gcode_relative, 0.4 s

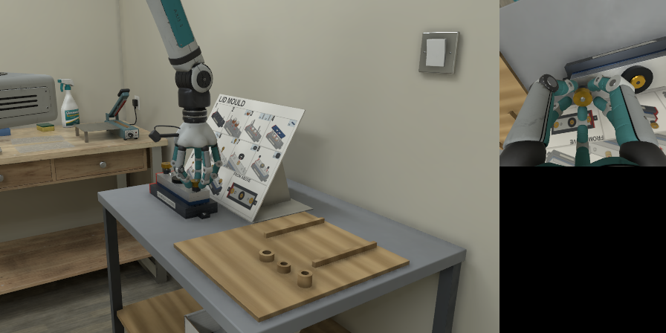R 523 -133 87, 0 0 -100, 99 -10 0, 38, tips 0 -27 146, 26 -9 146, 16 22 147, -16 22 146, -26 -9 147. Base. Camera -347 -787 413, 84 48 -26, 50 -87 1

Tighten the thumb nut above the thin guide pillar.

G91 G1 X0.8 Y-0.4 Z0.5 A0.1 B0.0 C45.6 S38.2
